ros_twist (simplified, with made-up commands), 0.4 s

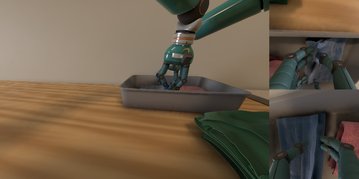R 681 -257 54, 29 14 -95, -29 -93 -22, 31, tips 0 -24 145, 12 24 147, -12 24 147. L 515 -197 83, 18 6 -98, 29 95 11, 0, tips 0 10 147, 12 -8 148, -12 -7 148. Base. Head -9 17. Camera 191 -14 181, 94 -14 -30, -15 -99 0

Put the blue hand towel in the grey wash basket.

right_twist: {linear: {x: -0.002, y: 0.003, z: -0.023}, angular: {x: 0.00, y: 0.00, z: 0.00}}
right_gripper: {position: 0.031}
right_thumb: {thumb_x: 0.000, thumb_y: 0.000, thumb_z: 0.000}
right_index: {index_x: 0.000, index_y: 0.000, index_z: 0.000}
right_middle: {middle_x: 0.000, middle_y: 0.000, middle_z: 0.000}
left_twist: {linear: {x: 0.000, y: 0.000, z: 0.000}, angular: {x: 0.00, y: 0.00, z: 0.00}}
left_gripper: {position: 0.000}
left_thumb: {thumb_x: 0.000, thumb_y: 0.000, thumb_z: 0.000}
left_index: {index_x: 0.000, index_y: 0.000, index_z: 0.000}
left_middle: {middle_x: 0.000, middle_y: 0.000, middle_z: 0.000}
cmd_vel: {linear: {x: 0.000, y: 0.000}, angular: {z: 0.000}}
head: {pan: 0.00, tilt: 0.00}
